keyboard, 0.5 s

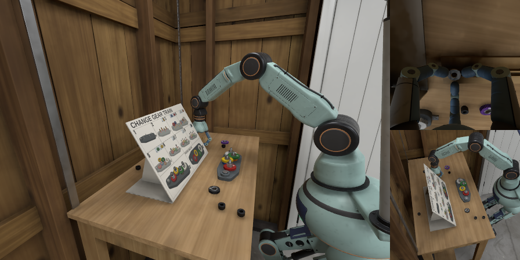R 19 390 978, -1 100 0, 67 0 75, 27, tips 0 -22 132, 19 11 132, -19 10 132. Base. Camera 404, -1 29 96, 100 2 0

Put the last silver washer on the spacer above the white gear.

> a1 r1 x21 thumb 0 2 -2 index -4 -3 -2 middle 4 -2 -3
